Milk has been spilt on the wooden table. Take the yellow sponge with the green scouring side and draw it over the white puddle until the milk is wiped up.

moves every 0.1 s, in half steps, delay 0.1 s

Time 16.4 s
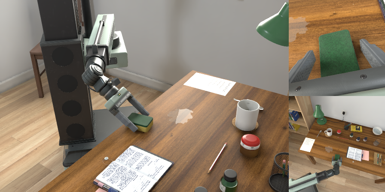C531 R492685504570563467457500410094e445643551

R500496500
R500486500e500486500
R500470500e500470500
R500454500e499460503
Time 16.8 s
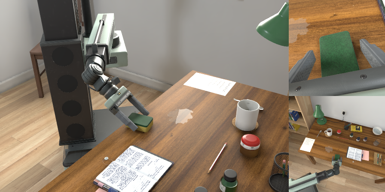C531 R492682504570563466457500410094e445640551

R500444500e497454503
R500442500e497454503
R500446500e499454503
R500446500e499454503
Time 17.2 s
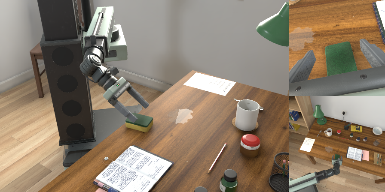C531 R492672504571562466457500410094e444630551

R500448500e501454502
R500448500e501454502
R502450499e501454502
R502456499e504454499
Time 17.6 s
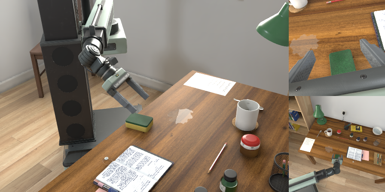C531 R492662504571562466457500410094e444620551

R500470500e504464499
hold
hold
hold
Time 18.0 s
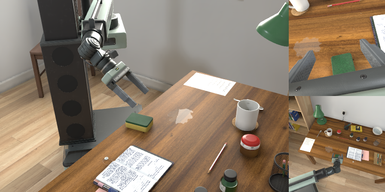C531 R492658504570563467457500410094e445615551

hold
hold
hold
hold
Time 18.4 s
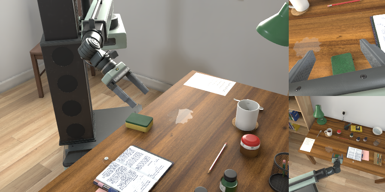C531 R492658504570563466457500410094e445616551

hold
hold
hold
hold
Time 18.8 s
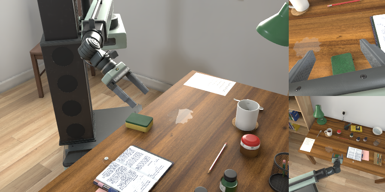C531 R492658504570563466457500410094e445616551

hold
hold
hold
hold
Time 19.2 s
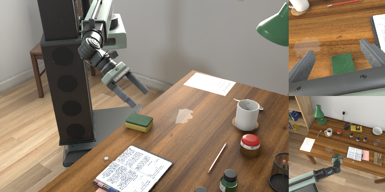C531 R492658504570563466457500410094e445616551

hold
hold
hold
hold
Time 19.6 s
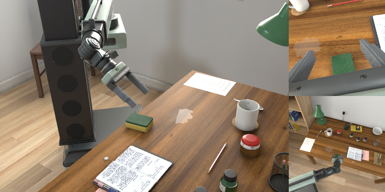C531 R492658504570563466457500410094e445616551

done
